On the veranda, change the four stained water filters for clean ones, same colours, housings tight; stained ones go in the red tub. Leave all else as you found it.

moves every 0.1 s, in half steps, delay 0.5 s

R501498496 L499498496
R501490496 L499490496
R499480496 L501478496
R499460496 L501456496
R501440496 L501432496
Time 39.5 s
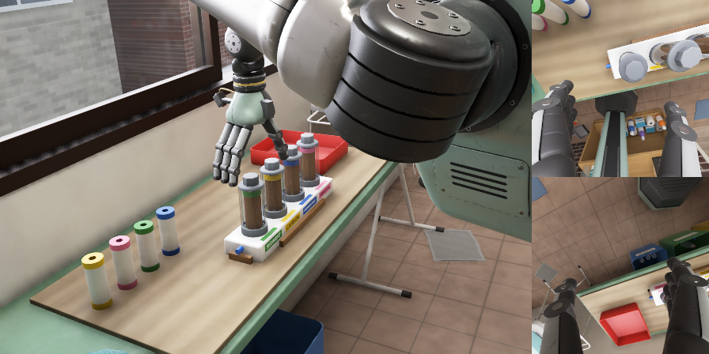C522 R588583553500600499427499432126t500425645i523574647m500574647r477574647e643480512 L489586491500600500573500568126t500576645i523426647m500426647r477426647e474488421

R501436496 L501426496
R501448496 L499438496
R499466496 L499460498e520470497
R499484498 L501480498e520476502
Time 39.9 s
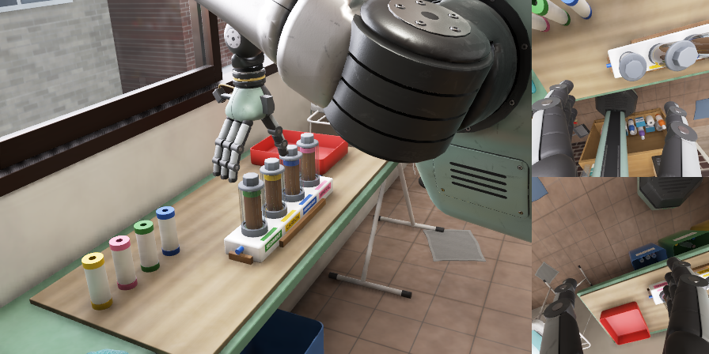C522 R588580553500600499427499432126t500425645i523574647m500574647r477574647e643479511 L489583490500600499573500568126t500576645i523426647m500426647r477426647e474487421

Le511490503
hold
hold
hold
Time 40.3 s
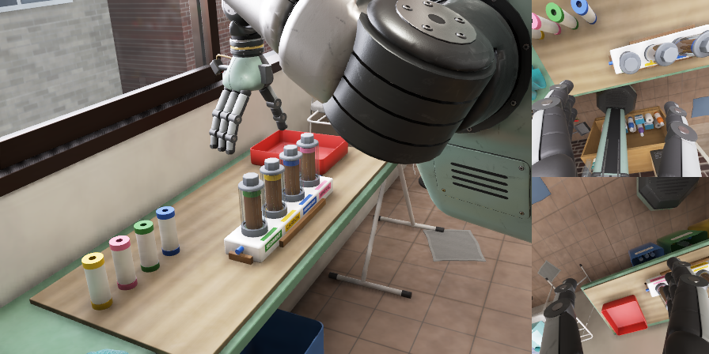C522 R588568553500600499427499432126t500425645i523574647m500574647r477574647e644474508 L489569490500600500573500568126t500576645i523426647m500426647r477426647e476479418

L499498496
hold
hold
R502496494 L500498494
hold
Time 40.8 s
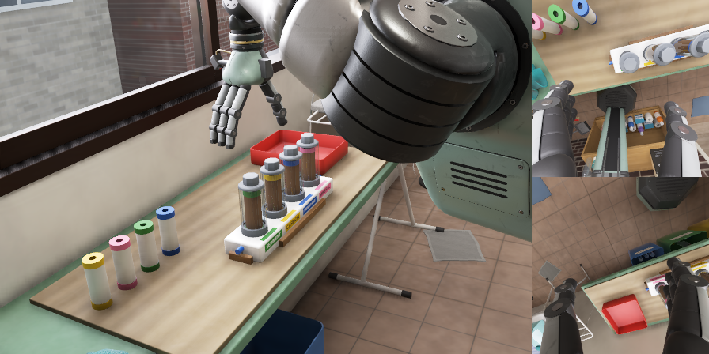C522 R588568553500600499427499432126t500425645i523574647m500574647r477574647e643473508 L489568491500600500573500568126t500576645i523426647m500426647r477426647e478476418

hold
hold
B500499500
B502495503
B505487507
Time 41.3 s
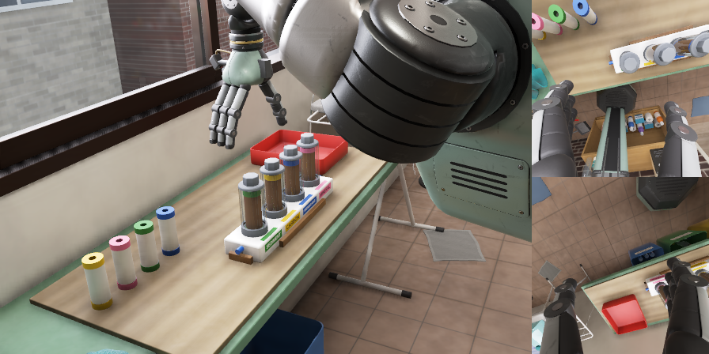C522 R588568553500600499427499432126t500425645i523574647m500574647r477574647e643473508 L489568490500600500573500568126t500576645i523426647m500426647r477426647e478476418

B509478512
B512469516
R503502505 B515462520
B517456523
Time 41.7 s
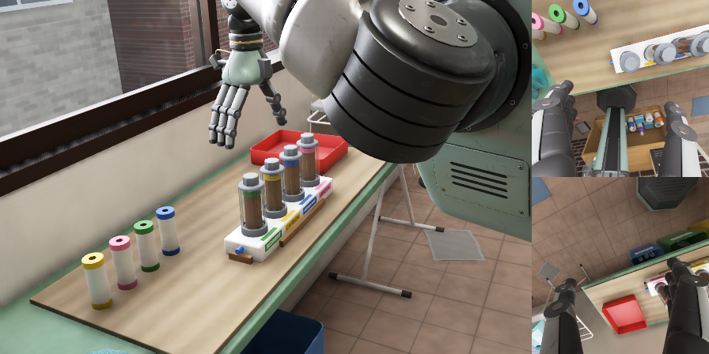C522 R588567553500600499427499432126t500425645i523574647m500574647r477574647e644473508 L489567490500600500573500568126t500576645i523426647m500426647r477426647e478476418

B520450527
B521448528
B523445530
B524443531
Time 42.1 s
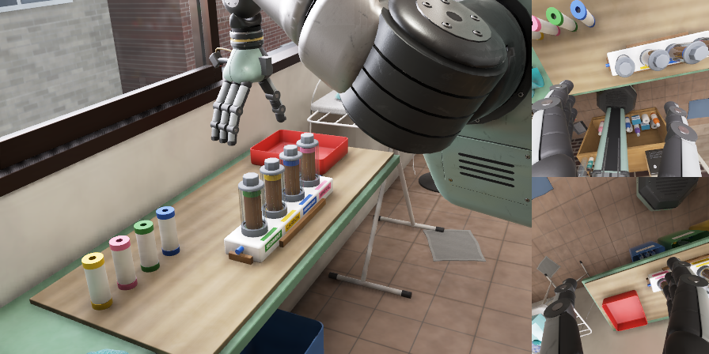C522 R586567563500600499430499429126t500425645i523574647m500574647r477574647e643473518 L489567496500600500570500571126t500576645i523426647m500426647r477426647e481476423

L499498496 B524442531
B523443530
B522444530
R502496494 B521448528
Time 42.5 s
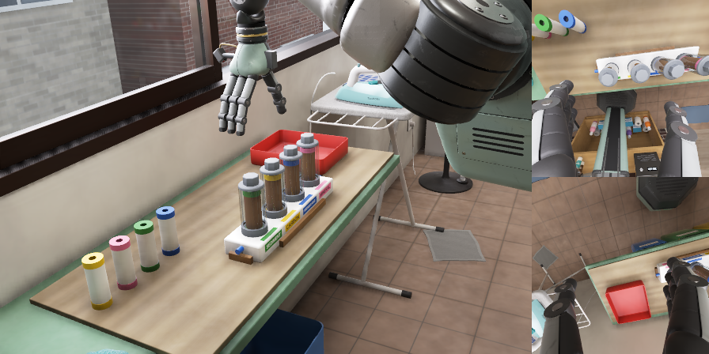C522 R581567585500600499436499423126t500425645i523574647m500574647r477574647e642473543 L491567511500600500564500577126t500576645i523426647m500426647r477426647e488476435

B518454525
B516460522
B514466519
B511473515
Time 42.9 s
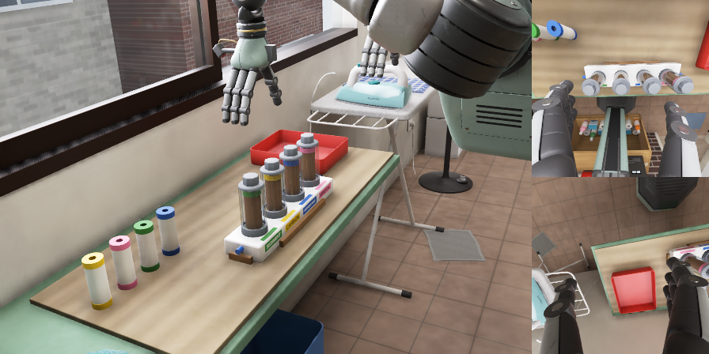C522 R573567609500600499443499418126t500425645i523574647m500574647r477574647e638473573 L490567526500600500557500583126t500576645i523426647m500426647r477426647e494476451

B507482510
B503490505
hold
hold
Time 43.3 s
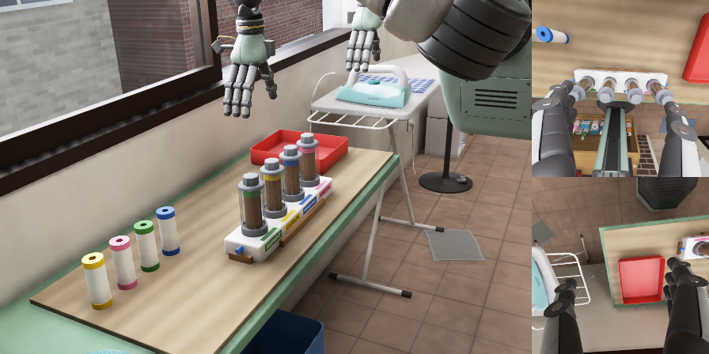C522 R566567627500600499449499414126t500425645i523574647m500574647r477574647e633473597 L489567538500600500550500586126t500576645i523426647m500426647r477426647e498476464

hold
hold
hold
hold
